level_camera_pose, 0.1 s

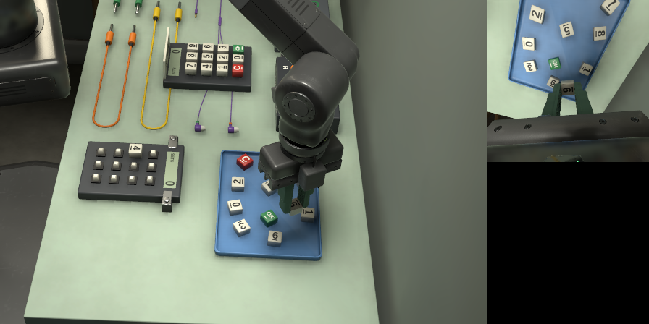R 122 876 718, 1 100 0, 91 -1 41, 20. Camera 954, 4 74 67, 100 -5 0
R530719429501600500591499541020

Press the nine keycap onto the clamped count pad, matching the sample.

R524719432500600501573500569000
